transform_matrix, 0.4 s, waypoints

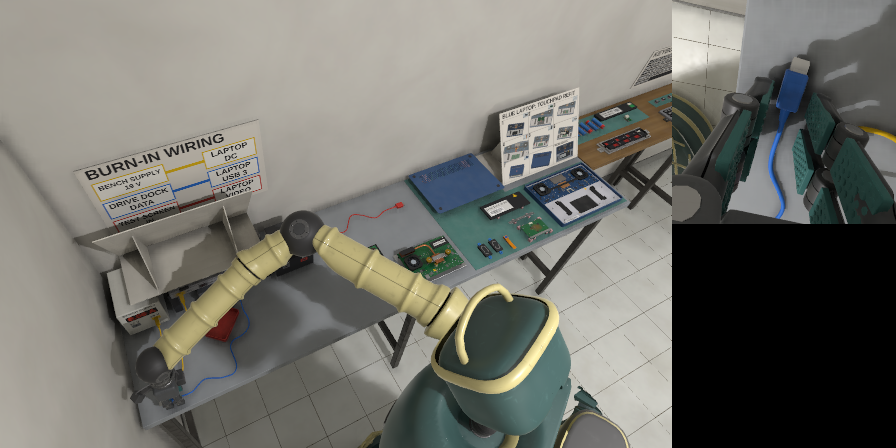R 741 232 22, 3 5 -100, 82 -58 0, 27. Base. Camera 175 324 1325, 32 -53 -79, -83 -55 3
matrix: 0.576 0.817 0.031 0.741 0.815 -0.577 0.050 0.232 0.059 -0.003 -0.998 0.022; gripper: 0.027
base: 0.000 0.000 0.000

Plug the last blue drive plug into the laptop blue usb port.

matrix: 0.577 0.816 0.033 0.741 0.815 -0.578 0.050 0.232 0.060 -0.002 -0.998 0.016; gripper: 0.000
base: 0.000 0.000 -0.001
